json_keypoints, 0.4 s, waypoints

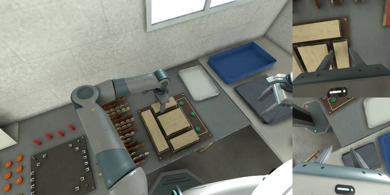R 405 -360 217, 0 0 -100, 94 -35 0, 74. L 580 100 54, 0 -2 -100, 96 28 0, 66. Base. Camera 134 222 880, 53 -5 -85, -14 -99 -3
{"right": {"points": [405.4, -359.7, 337.1, 360.9, -343.3, 217.2, 449.3, -376.0, 217.0]}, "left": {"points": [580.1, 102.5, 174.0, 621.9, 112.4, 53.9, 539.0, 88.4, 54.1]}, "base": [0.0, 0.0, 0.000]}

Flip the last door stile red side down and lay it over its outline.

{"right": {"points": [405.6, -359.9, 337.2, 361.0, -343.3, 217.3, 449.4, -376.1, 217.0]}, "left": {"points": [592.7, 126.3, 214.1, 627.3, 151.2, 93.9, 562.8, 93.9, 94.5]}, "base": [0.1, 0.1, 0.000]}
